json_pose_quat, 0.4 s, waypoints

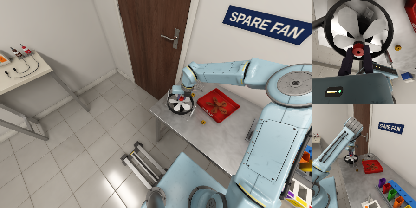R 416 387 113, -1 0 -100, 64 -77 -1, 25. Camera -7 232 660, 42 38 -83, 67 -74 0
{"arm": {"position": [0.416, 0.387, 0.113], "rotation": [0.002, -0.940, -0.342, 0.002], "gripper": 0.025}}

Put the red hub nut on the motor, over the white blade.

{"arm": {"position": [0.416, 0.387, 0.108], "gripper": 0.000}}
